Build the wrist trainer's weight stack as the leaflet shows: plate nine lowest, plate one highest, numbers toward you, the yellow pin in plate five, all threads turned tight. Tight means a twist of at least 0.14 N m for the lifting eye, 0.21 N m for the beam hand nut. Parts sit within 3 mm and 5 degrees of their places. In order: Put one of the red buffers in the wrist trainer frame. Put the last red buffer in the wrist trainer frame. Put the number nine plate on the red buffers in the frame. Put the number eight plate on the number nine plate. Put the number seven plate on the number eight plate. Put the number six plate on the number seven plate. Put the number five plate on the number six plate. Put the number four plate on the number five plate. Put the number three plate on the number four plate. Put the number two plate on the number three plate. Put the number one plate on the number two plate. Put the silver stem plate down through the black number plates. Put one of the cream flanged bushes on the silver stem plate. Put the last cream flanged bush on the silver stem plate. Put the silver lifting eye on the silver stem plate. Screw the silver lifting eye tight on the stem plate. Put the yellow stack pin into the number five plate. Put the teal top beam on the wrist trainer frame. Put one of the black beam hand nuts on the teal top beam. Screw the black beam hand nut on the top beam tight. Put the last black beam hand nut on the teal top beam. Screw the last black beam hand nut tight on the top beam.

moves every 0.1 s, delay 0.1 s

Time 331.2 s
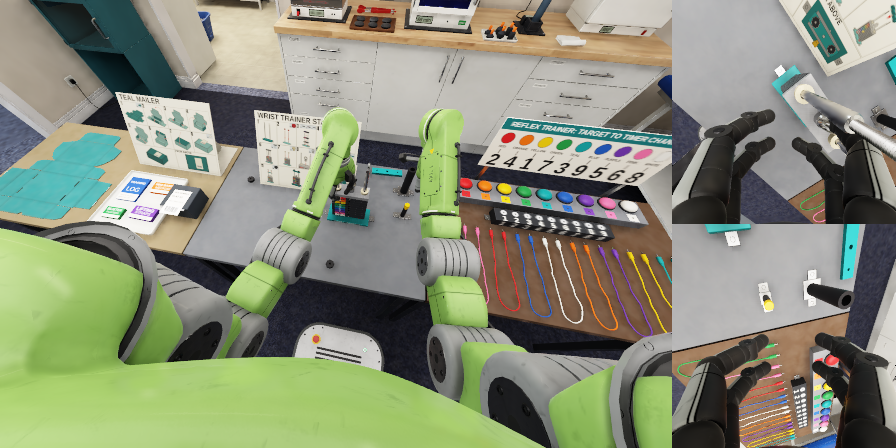C559 R575646374527595513522481596048t518476646i518539647m482539647r482476647e553606292 L503641367500600509578494562061t524559651i518482646m482482647r482518647e472607296

R495536503487480487500i500488500m500488500 L491489476
R496533501490484490500t500502499i500497499m500498499r500503499 L488493471t496503498
R496531500493488493500t500509497i500490497m500491497r500512496e496505504 L486495472500498500500e489494476
R498526500496493496500t500499500i500496500m500496500r500499500e496503505 L487502478500494500500
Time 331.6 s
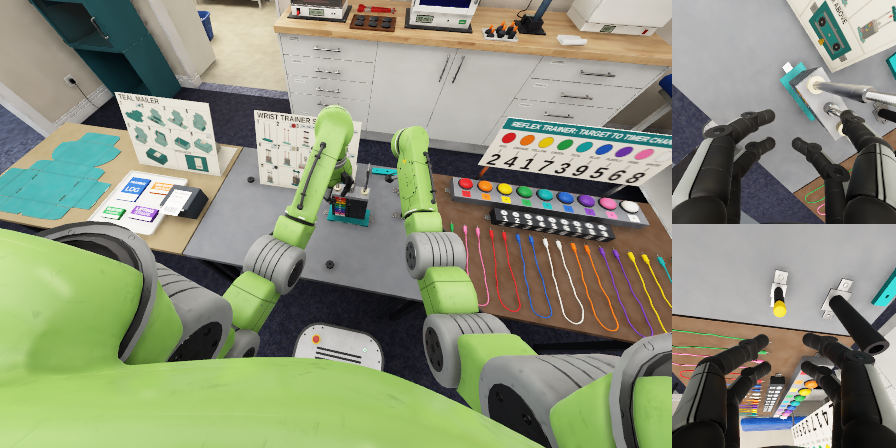C559 R574659375539592505496496600036t518476646i518529647m482528646r482477647e549606294 L499637359500600510578494562072t519571647i518482646m482482647r482518647e469606289

R499520500t500501500i500494499m500494499r500503499e499503503 L487510486499489500500
R500512499t500495502i500500502m500500502r500494502e500503501 L486519494499482499500
Ri500500501r500496501 L485521500500476499500
R500500499m500501501 L483520502500471498500
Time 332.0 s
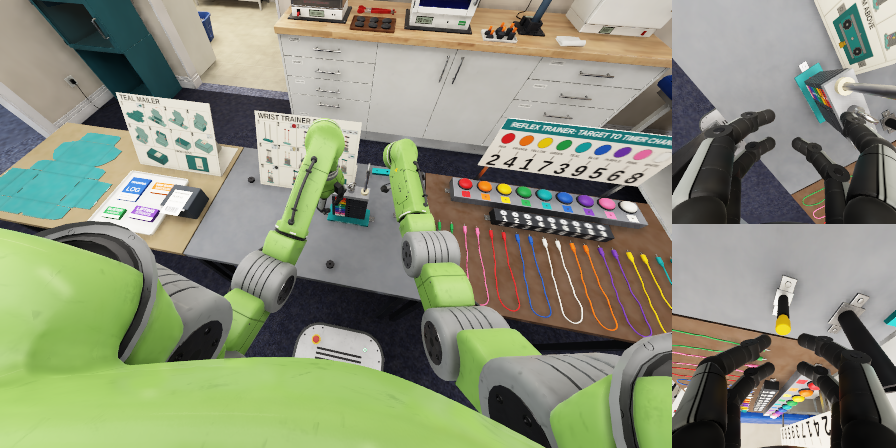C559 R573668376542591504489501599029t518478646i518523646m482523646r482480645e549608296 L494641354499600509568493573073t518571646i518482646m482482647r482518647e465608283

L479516502500467497500
L477509501501466497500
L477504500501466497500
L477501501500466497500
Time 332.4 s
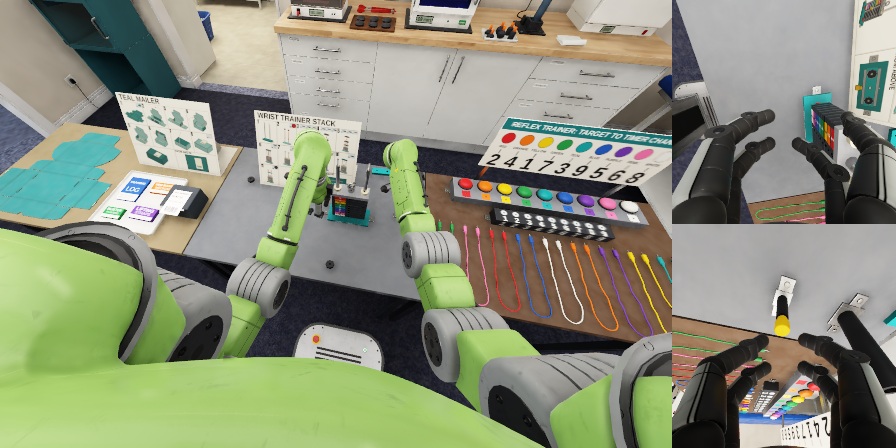C559 R573668376542591504489500599032t518476647i518524647m482524647r482477646e548608295 L486647355499600509529492595073t518571646i518482646m482482647r482518647e462610280

L477501502499466497500
Re500498502 L478501503499465497500e495501503
L478502504500465497500
L479503504499466497500
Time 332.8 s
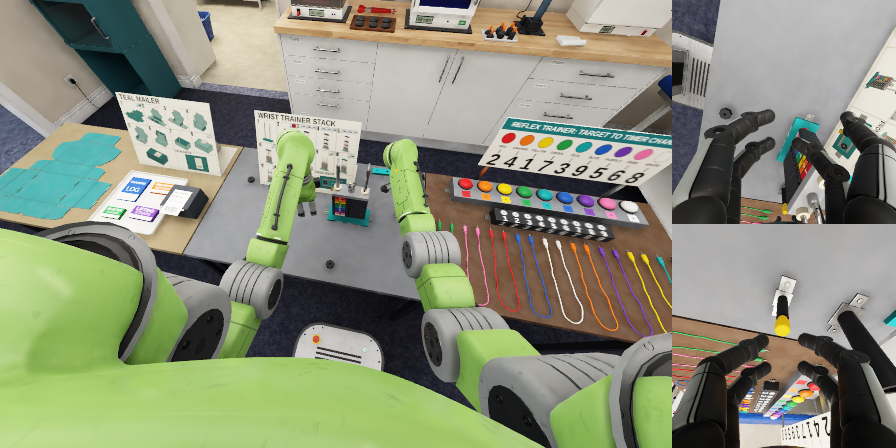C559 R573668376542591504489500599032t518476647i518524647m482524647r482477646e549608296 L476648356499600508480492598073t518571646i518482646m482482647r482518647e459609279

L479503504499466498500
L479503504499466498500e496497505
Re500499501 L479502505499466498500e496503507
L479501505499466498500e495501507
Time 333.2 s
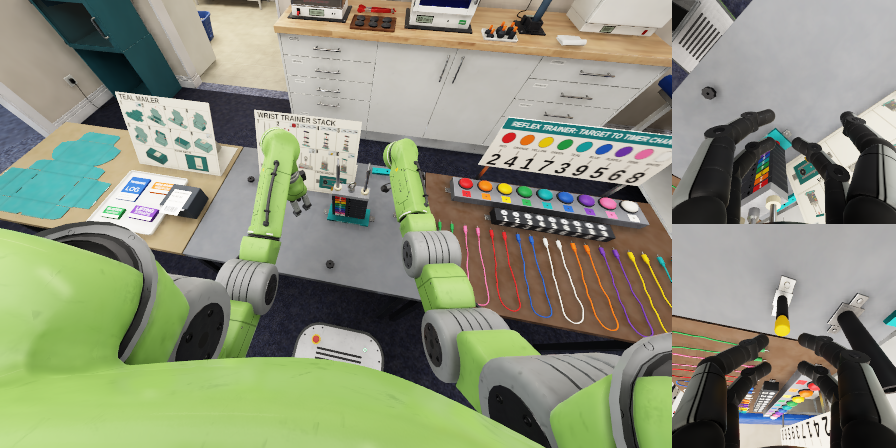C559 R573668376542591504489500599032t518476647i518524647m482524647r482477646e549607296 L468649358500600506435495576073t518571646i518482646m482482647r482518647e457607281

L479501505499465499500e495498507
L478501504499465499500
L478501504499466499500
Re500499501 L479501504500466499500e494501507
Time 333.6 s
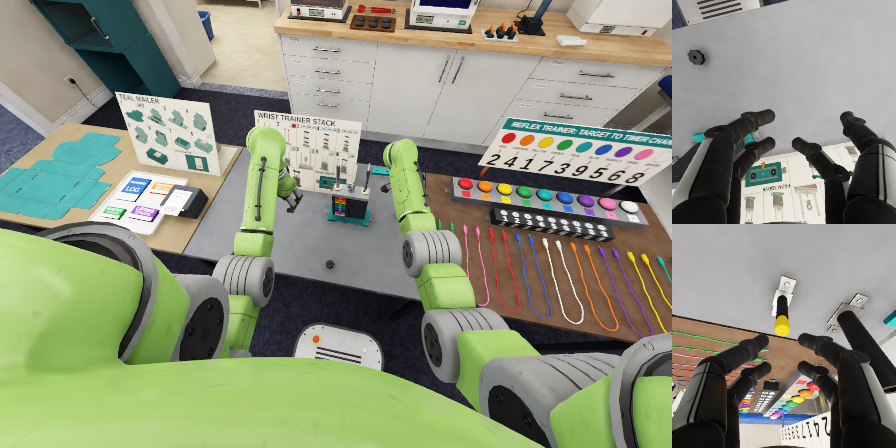C559 R573668376542591504489500599032t518476647i518524647m482524647r482477646e549607296 L457651361500600504405499530073t518571646i518482646m482482647r482518647e454606284

L479501504500466499500e494501508
Re500502502 L479502504499466499500e494497508
L478502504499466499500e493493508
L479502504499465499500e493495509
